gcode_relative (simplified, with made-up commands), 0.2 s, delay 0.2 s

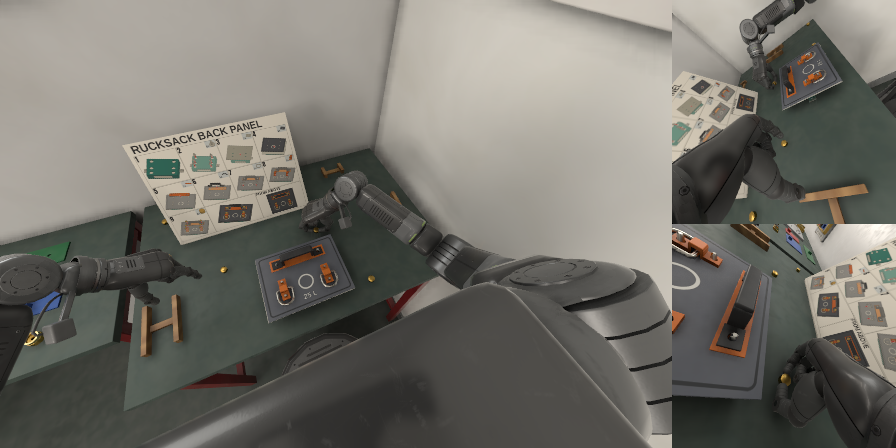R 454 -124 846, 0 1 -100, 38 93 1, 5, tips 18 32 106, 18 60 108, 7 44 70, -10 40 61, -21 39 56. L 362 242 958, 0 0 -100, -27 96 0, 55, tips 15 1 125, 15 -94 126, 6 -44 74, -10 -40 66, -21 -39 59. Base. Head -23 55. Camera 58 -27 1465, 53 -22 -82, -39 -92 0

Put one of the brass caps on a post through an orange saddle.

T1 G91 G1 X0.3 Y-0.4 Z12.7 A0.0 B0.0 C0.0 S2.3
T2 G91 G1 X0.0 Y0.0 Z0.0 A0.0 B0.0 C0.0 S55.0
